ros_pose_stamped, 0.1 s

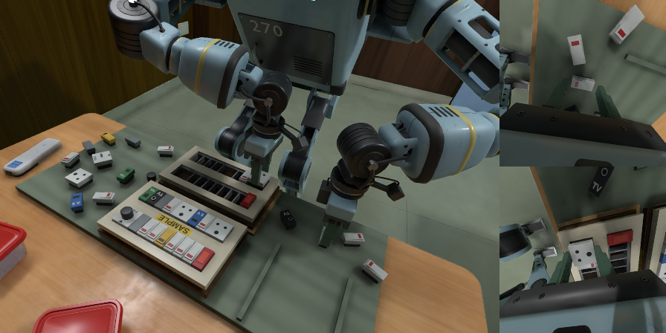R 382 88 87, 0 -1 -100, 100 0 0, 42. L 436 282 62, 0 0 -100, 100 9 0, 52. Base. Camera 869 272 519, -72 -31 -62, -47 88 9
right_pose: {position: {x: 0.3816, y: 0.0884, z: 0.0866}, orientation: {x: 0.706, y: 0.708, z: -0.003, w: 0.001}}
right_gripper: {position: 0.0418}
left_pose: {position: {x: 0.4358, y: 0.2824, z: 0.0619}, orientation: {x: -0.674, y: -0.739, z: 0.000, w: 0.001}}
left_gripper: {position: 0.0518}
base: {forward: 0.0000, left: 0.0000, turn_left: 0.000}

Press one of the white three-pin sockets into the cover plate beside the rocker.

right_pose: {position: {x: 0.3823, y: 0.0876, z: 0.0786}, orientation: {x: 0.706, y: 0.708, z: -0.003, w: 0.001}}
right_gripper: {position: 0.0308}
left_pose: {position: {x: 0.4357, y: 0.2825, z: 0.0618}, orientation: {x: -0.674, y: -0.739, z: 0.000, w: 0.001}}
